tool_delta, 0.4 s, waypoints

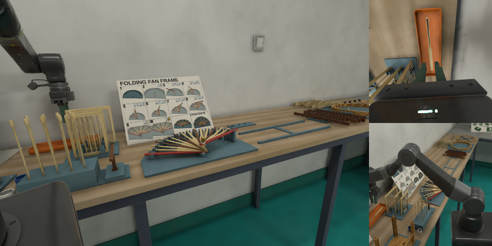R -511 153 711, 0 100 0, -37 0 93, 21. Base. Camera 266, -2 27 96, 100 6 0

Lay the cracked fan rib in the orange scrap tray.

R500496399500500500500
